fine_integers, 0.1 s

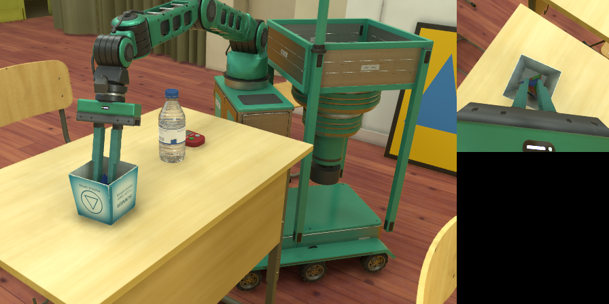R 791 705 85, 13 33 -93, 92 -39 -1, 22. Camera 760 1650 587, -23 -88 -43, -97 23 4
79134,70546,8528,-24194,-15991,-4393,2151

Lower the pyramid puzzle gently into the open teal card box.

79200,70531,7350,-24197,-15989,-4398,1779
